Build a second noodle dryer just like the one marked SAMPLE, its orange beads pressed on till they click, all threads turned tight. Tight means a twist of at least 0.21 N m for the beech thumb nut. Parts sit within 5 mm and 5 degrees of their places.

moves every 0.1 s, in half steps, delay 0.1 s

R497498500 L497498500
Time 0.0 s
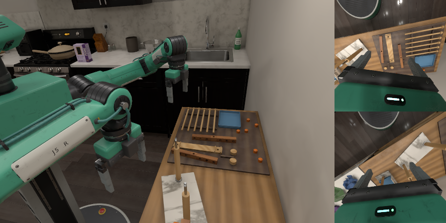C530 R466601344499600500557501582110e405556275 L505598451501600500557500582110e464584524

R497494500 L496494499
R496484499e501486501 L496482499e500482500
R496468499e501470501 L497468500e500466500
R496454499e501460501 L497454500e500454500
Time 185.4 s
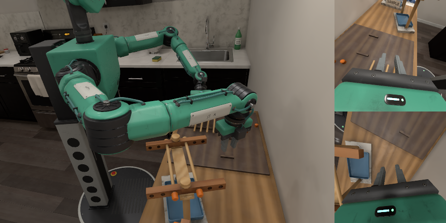C530 R548625394497600509591500540030e468558345 L538639481492553416400500510026e497561592

R557536601469486483500e591494584 L540534611499508501500e484532536
R558536600471486482500 L540536611499508501500
R561530603472486480500 L542532612500510500500
R557536601473486479500 L539536612500510500500
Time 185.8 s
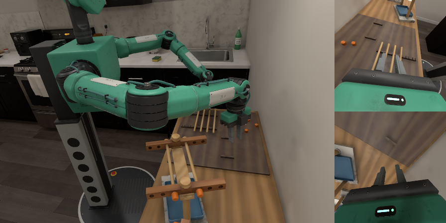C530 R559632412507599490587499549030e482557358 L546645502487553416401500515026e494566598

R558536603472484478500 L539532604500508500500e495532503
R560536601472486478500 L537530594500506500500
R560534601473486479500 L527522572501506499500
R558536600473486479500e552530634 L517518550
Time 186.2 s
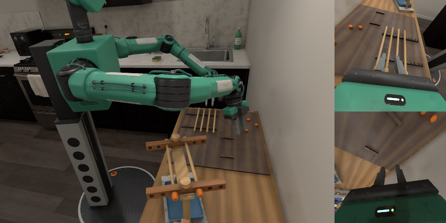C530 R573640433523593471581498558030e498559381 L554652523482552417402499521026e492572601

R558532600473484479500e542530639 L508506524500502500500
R558532600472484478500e530536647
R555530595473486479500e518544645
R549526586478488480500e508548636
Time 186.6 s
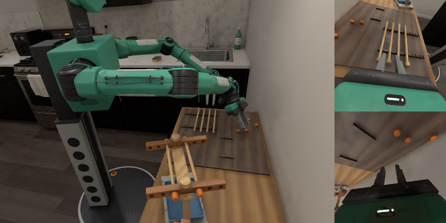C530 R587648457542579456573499568030e508567417 L556654528480552417403499523026e492576600

R538520566484490485500
R525512544488494489500
R512506519493496493500
hold
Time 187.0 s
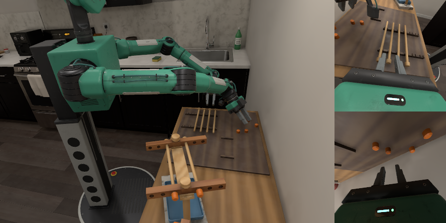C530 R594652468550571451569501572030e508573433 L556654528481552417403499523026e492576600

hold
hold
hold
hold
R497500495
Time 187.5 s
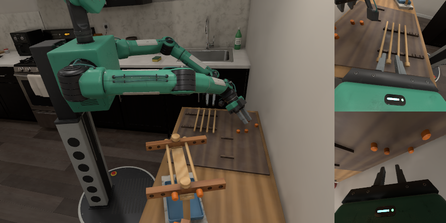C530 R594652468551571451569501572030e508574433 L556654528481552417403499523026e492576600

R497500492
hold
hold
hold
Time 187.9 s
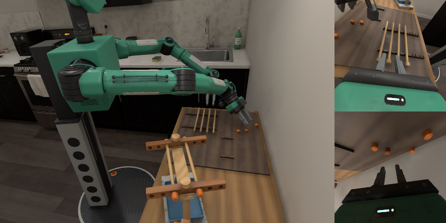C530 R594652467551571451569501572030e508574432 L556654528481552417403499523026e492576600

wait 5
R499510499 L498510496
R498524496 L497524497
R498536496501502501500 L499536499
R498540496 L499538499
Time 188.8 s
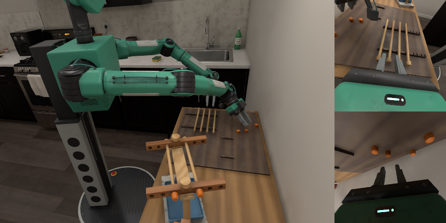C530 R594657467550571451570501572030e507577434 L556659528480553417403499522026e493579599

R498540496 L497532497501502499500
R498534496 L497520497e507516480
R497524497 L499508499e507508483
R497516497
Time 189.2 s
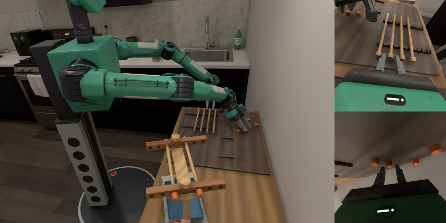C530 R594664467550571451570501572030e507582436 L556664528480553418403500523026e493582597

R497508497
hold
hold
R497496497500500500470 L497496497500500500474
hold
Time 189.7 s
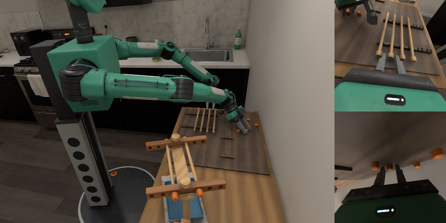C530 R594666467550571451570501572030e506584436 L556664528480553418403500523026e493582596

hold
hold
hold
hold
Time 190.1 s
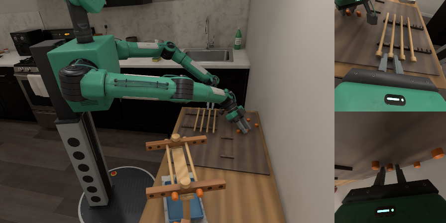C530 R594666467550571451570501572024e506584436 L556664528480553418403500523017e493582596

hold
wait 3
R496484496 L497484497
R494468492501500501500e505474491 L494470495
R483452477506504505500e509458463 L484460485500498500500
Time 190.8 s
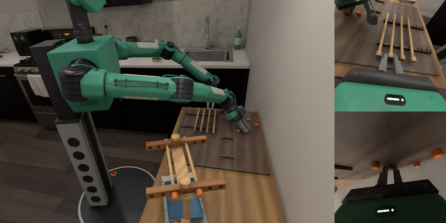C530 R594664466550571451570501572017e507581435 L556662528480553417403500523017e493580597

R468446461512506508500e510448429 L470458476500496500500
R450442436516508512500 L455456463500494500500
R437442420521510516500 L446458452500494500500
R430442411524514518500 L439462446500494500500
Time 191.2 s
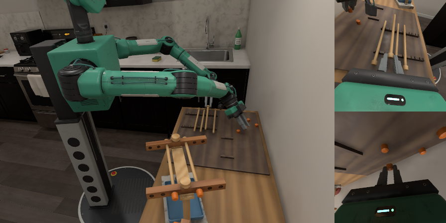C530 R588654459545577455572499569017e508571421 L551655523482553417402500521017e491574603

R427442408524514518500e475452368 L436464443499492499500e491468519
R424442405524514518500e463454370 L433466443499492499500e490470515
R425440407525514520500e451464371 L433466443500492500500
R425442407524514521500e443476377 L434466444500492500500
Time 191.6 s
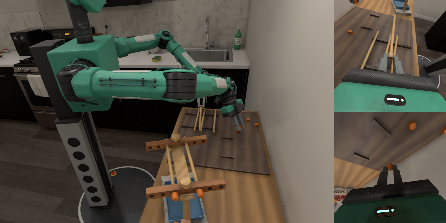C530 R571641438529590467579497561017e500558384 L536647510488553416401500514017e487565609

R425440407524514521500e435478383 L436466443500492500500
R425440407525514520500e428478391 L436466443500494500500
R424440408525514520500 L434466444499494501500
R425440409525514520500 L434464444499492501500
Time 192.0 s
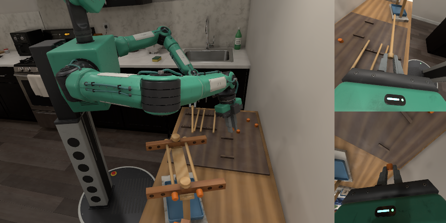C530 R556629420514597482585497552017e484553360 L523640498493553416400500509017e486559609

R425440409524512518500 L434466444500492500500
R425440409525512517500 L436468446500492500500
R424442408528514517500 L436468446500492500500
R424450405529514515500e398508431 L434466444500494500500
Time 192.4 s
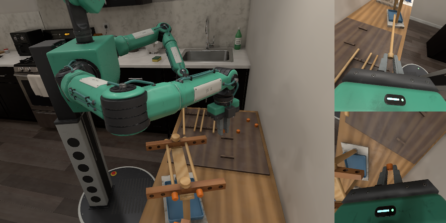C530 R540616401502600500590499544017e464554342 L510633486498553415400500503017e489553606

R424462405529514512500e394510438 L434466444499494499500
R422472404530514511500 L434466444499492499500
R421478403533514511500 L436466446500492500500
R422480401533514511500 L436466446500492500500
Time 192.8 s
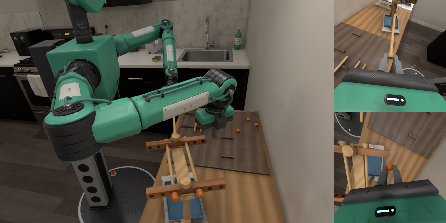C530 R524609381495597522594497534017e439558330 L496627474503553415400500497017e493547597

R422480401533514511500 L436468446500492500500
R422482404530514511500 L439468451499494499500e522488445
R422482404532514509500 L445470456497494500500
R424488405532514509500 L455478466
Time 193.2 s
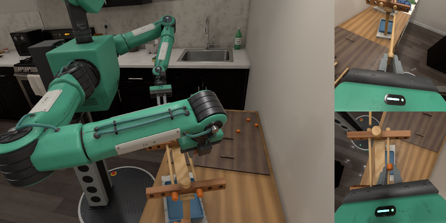C530 R508605360492588546597497523017e418564325 L484620462507553415400500492017e498543584

R425500407530512511500 L467484476500496500500
R433516416527512508500 L484490488
R440528426525510508500 L494496498
R454532443519508506500
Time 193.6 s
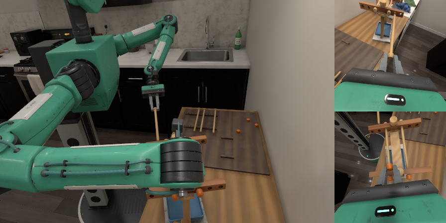C530 R493607341493576565599499513017e406567325 L478617457509553416401500489017e499541579

R470528465512506505500
R485516484
R493504496
hold
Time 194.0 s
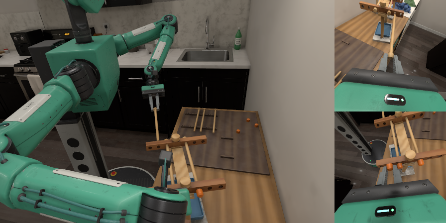C530 R488612334493570571600501510017e404567325 L478618458509553416401500489017e499542579

hold
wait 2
R497498503 L497498503
R498498506 L499498504
hold
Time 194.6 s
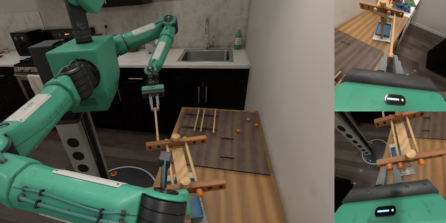C530 R488612335493570571600501510017e404567325 L478618458509553416401500489017e499541579

R499496504 L497498503
hold
hold
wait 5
L500498494
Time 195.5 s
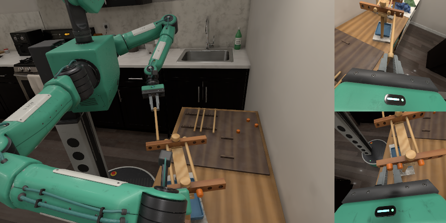C530 R488612335493570571600501510017e404567325 L478617458509553416401500489017e499541579

L501498487
L502500480
L502500477
L500498482
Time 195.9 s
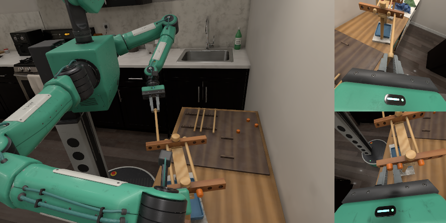C530 R488612335493570571600501510017e404567325 L479618454509553416401500489017e500541575

L498498487
L500498494
hold
hold
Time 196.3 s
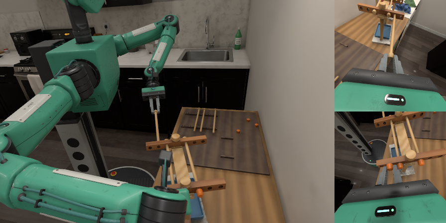C530 R488612335493570571600501510017e404567325 L479618452509553416401500489017e501541573

hold
R497502503 L498498487
R497506503 L501498472
R497510503 L503500452
R499512501 L505500435
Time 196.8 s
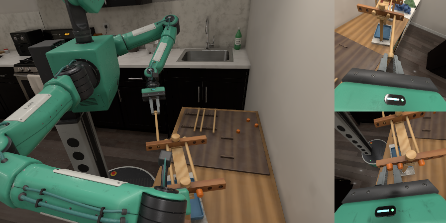C530 R488613335493570571600501510017e404567325 L479617449509553416401500489017e502541569

R497514503 L505498422
R497514503 L506498412
R498512506 L507498407
R498512509 L507498407
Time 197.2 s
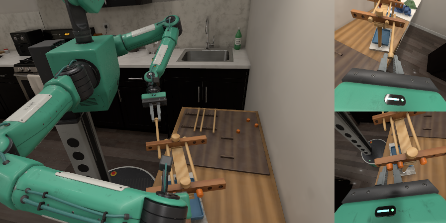C530 R488616335493570571600501510017e404567325 L481618432509553416401500490017e503540553

R498510509 L508496413
R496508507 L506498425
R496504507 L504498442
R498502506 L502498459
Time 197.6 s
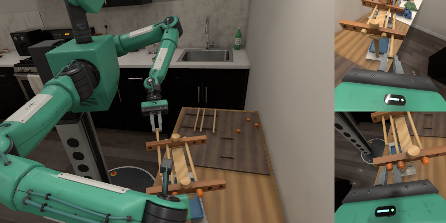C530 R488619337493570571600501510017e404567325 L483618412509553416401500489017e501540532

L502498480
hold
L497498503
hold
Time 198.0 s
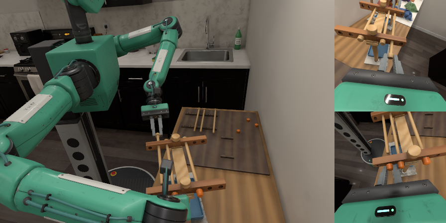C530 R488619337493570571600501510017e404567325 L484618408509553416401500489017e501540529

hold
hold
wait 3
R497498503 L499496499
R496498504500498500500 L500494494
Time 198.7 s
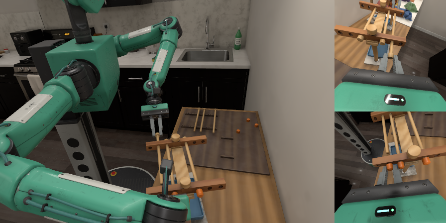C530 R488619337493570571600501510017e404567325 L483618408509553416401500489017e501540529

L501494490501500499500
R497498503 L501496487503500500500
R499498501 L502496486
L501496487
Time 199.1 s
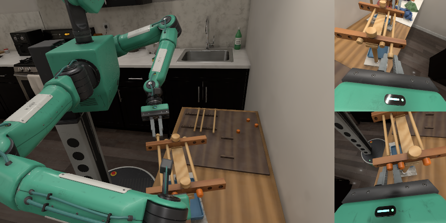C530 R488619337492570571599501510017e404567325 L484617405509554416401500489017e500538526

L498498490
L498498493
hold
hold
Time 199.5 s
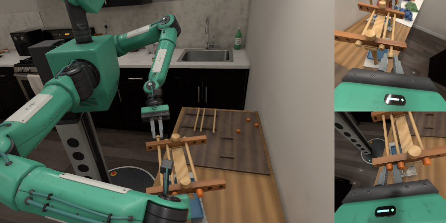C530 R488619337492570571599501510017e404567325 L484617402509554416401500489017e499537524

L499498501
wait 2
L498498496
L498500490
L499500483
L500498482
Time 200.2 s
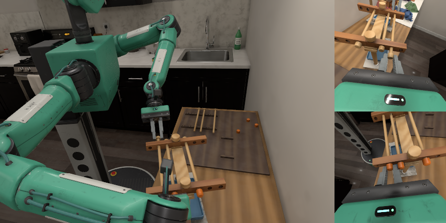C530 R488619337492570571599501510017e404567325 L484617401509554416401500489017e498537521

L499498486
L500498492
hold
hold
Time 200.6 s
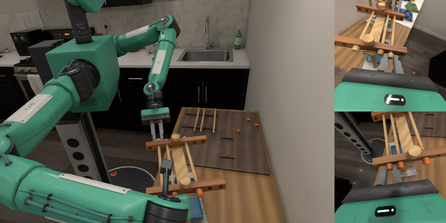C530 R488619337492570571599501510017e404567325 L485617397509554416401500489017e497537519

hold
R498498506 L497498497
R498498509 L498498490
R496498510 L498498490
R497496513e501506501 L500496492500500500500
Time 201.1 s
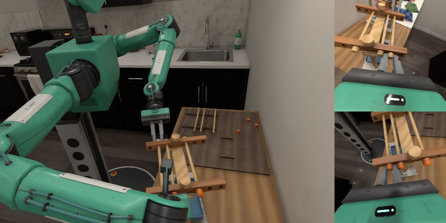C530 R488620337492570571599501510017e404567325 L485617397509554416401500489017e497537518

R497498516e501506501 L501496490
R498498517e503504503
R497498516 L501496490
L500498492
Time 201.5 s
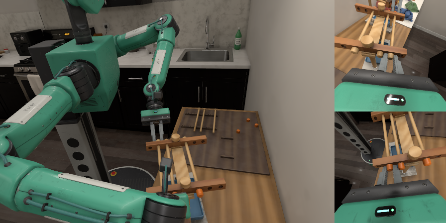C530 R488619338492571570600501510017e403568325 L485617396508555417401499490017e496536517

R498498509 L500498497
R499498501 L500498503
R500498497 L499498507
R500498494 L498498511
